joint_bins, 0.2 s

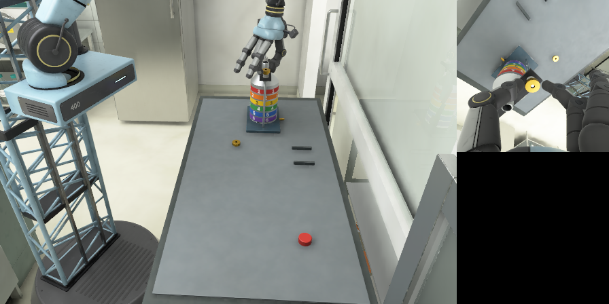R joints -62 39 -30 94 17 60 142, 574 440 263, -6 -12 -99, -40 -91 13, 34, tips 0 -29 175, 30 110 168, 0 28 178, -30 110 169. Torso joints 652. Base. Camera 1009 -757 787, -36 74 -57, 90 43 -1

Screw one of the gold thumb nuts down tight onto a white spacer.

128 128 128 128 128 128 128 49 128 130 129 128 136 121 128 125 128 128 136 121 128 128 128 128
